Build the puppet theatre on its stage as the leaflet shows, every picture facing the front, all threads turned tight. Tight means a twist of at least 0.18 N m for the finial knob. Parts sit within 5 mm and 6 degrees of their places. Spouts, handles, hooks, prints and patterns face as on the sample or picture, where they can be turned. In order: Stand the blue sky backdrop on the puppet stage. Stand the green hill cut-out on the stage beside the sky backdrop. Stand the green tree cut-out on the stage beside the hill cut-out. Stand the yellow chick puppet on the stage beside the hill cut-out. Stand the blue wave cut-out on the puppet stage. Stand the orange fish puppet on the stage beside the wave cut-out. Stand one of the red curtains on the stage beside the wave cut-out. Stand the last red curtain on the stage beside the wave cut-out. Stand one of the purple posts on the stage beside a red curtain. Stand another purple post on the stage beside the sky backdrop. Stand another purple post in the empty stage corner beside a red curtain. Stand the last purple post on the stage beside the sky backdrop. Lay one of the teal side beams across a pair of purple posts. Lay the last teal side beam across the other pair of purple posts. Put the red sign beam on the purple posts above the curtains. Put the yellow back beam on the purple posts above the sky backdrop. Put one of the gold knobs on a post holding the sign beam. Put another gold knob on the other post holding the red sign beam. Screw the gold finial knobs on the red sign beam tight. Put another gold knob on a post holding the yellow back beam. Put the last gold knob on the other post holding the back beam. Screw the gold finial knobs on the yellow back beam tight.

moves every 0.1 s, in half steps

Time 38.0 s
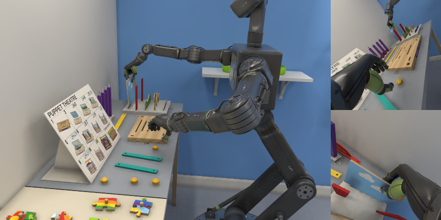C519 R446607707500600499401500510000t515536624i524551626m506552625r490542557l478542551e544564689 L497629547474587541547549426045t515483624i521424625m504423625r488422622l473421609e555569449

R498476445500502506500
R495488418501502508500
R491492399499500513500
R490494387499500513500
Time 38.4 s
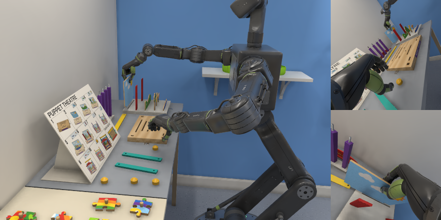C519 R444605688492600500401492511000t515536624i524551626m506552625r490542556l478542551e548564692 L498629547474587541547549426045t515483624i521424625m504423625r488422622l473421609e555569449

R491494386499500513500
R493496384499500513500
R494494386497500513500e484506485
R509494388497502513500
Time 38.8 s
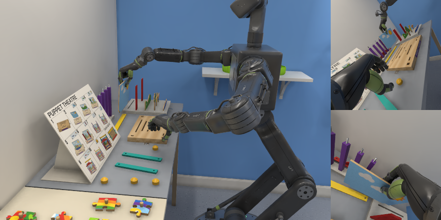C519 R442604662482598499402482511000t515537624i524551626m506552625r490542556l478542551e546566691 L497629547474587541547549426045t515483624i521424625m504423625r488422622l473421609e555569449

R527494391499502513500
R547498398501500514500
R566498407498500514500
R575498415499502513500
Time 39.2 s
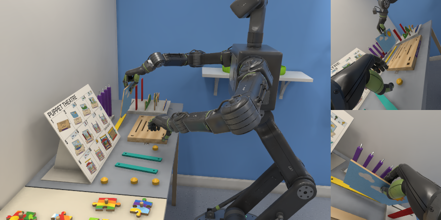C519 R453604640471596499405472512000t515537624i524551626m506552626r490542556l478542551e547570690 L497629547474587541547549426045t515483624i521424625m504423625r488422622l473421609e555569449

R578498417499500513500e503516497
R580500416499500513500e497518492
R578500417499500513500e489522485
R571504426499500510500
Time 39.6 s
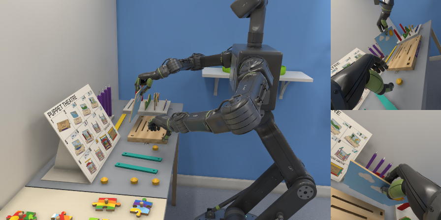C519 R469604621461592499408462512000t515537624i524551626m506552626r490542556l478542551e546574689 L497629547474587541547549426045t515483624i521424625m504423625r488422622l473421609e555569449

R559510440499500507500
R539516459500500506500
R517526483
R506522500
